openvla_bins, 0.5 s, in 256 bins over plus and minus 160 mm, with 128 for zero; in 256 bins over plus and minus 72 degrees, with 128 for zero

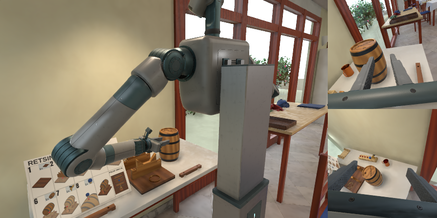R 325 -254 1346, -78 57 26, 44 21 87, 128. L 1 188 1091, 54 2 84, 82 25 -52, 41. Base. Camera 636, -3 -98 -21

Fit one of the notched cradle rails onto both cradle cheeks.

128 128 129 128 128 128 255 178 178 141 99 121 141 81 128 128 128
